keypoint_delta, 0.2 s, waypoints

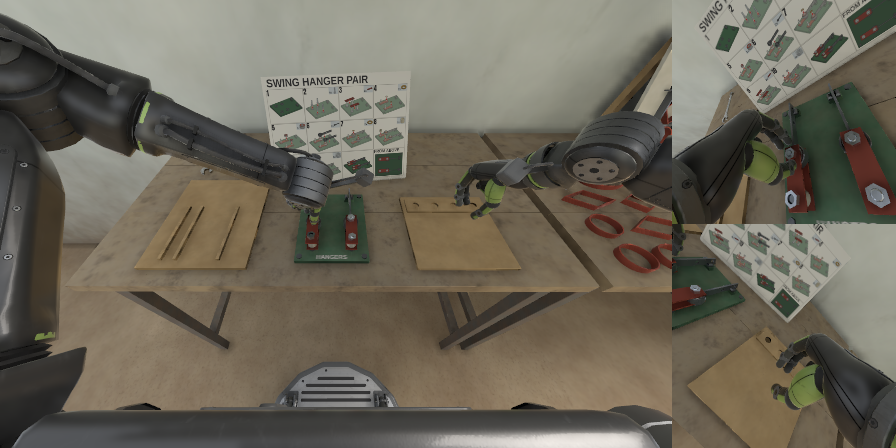R 286 344 336, 1 100 0, -25 1 97, 24, tips 15 27 124, 24 66 125, 6 66 125, -10 40 66, -21 39 59. L -60 409 375, -2 100 4, 28 4 -96, 23, tips 15 -27 124, 23 -66 126, 6 -66 125, -10 -40 66, -21 -39 59. Base. Head 0 50. Camera 463, 0 77 64, 100 0 0

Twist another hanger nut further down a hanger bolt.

R499500500502500495500500504t500500500i500500500m501500500r500500500l500500499 L505500503513500516475500480t500500500i500500499m500499500r500500500l500500500 B500500500
